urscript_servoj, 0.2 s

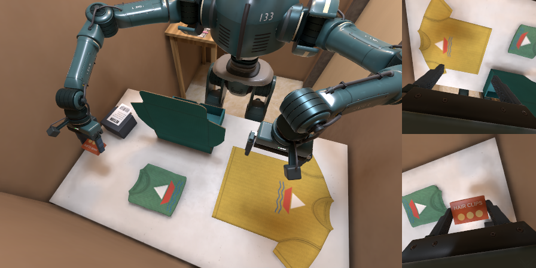R joints 99 53 -115 68 -84 60 -161, 601 -426 201, 30 -3 -95, -7 -100 1, 74. L joints 107 36 -94 86 103 -97 50, 508 182 352, 0 0 -100, 0 -100 0, 110. Torso joints 469. Base. Camera 747 96 832, -45 -21 -87, -35 94 -4
servoj([1.7332, 0.9236, -2.0048, 1.1948, -1.4737, 1.0423, -2.8023]) # right
rq_move(83) # right
servoj([1.8681, 0.6312, -1.6411, 1.4940, 1.8029, -1.6941, 0.8690]) # left
rq_move(0) # left
set_torso([0.469])
set_base([0.000, 0.000, 0.0000])

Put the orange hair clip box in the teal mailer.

servoj([1.7880, 1.0851, -2.0195, 1.4080, -1.5460, 1.0498, -2.7550]) # right
rq_move(88) # right
servoj([1.8678, 0.6312, -1.6412, 1.4929, 1.8025, -1.6940, 0.8678]) # left
set_base([0.000, 0.000, 0.0001])
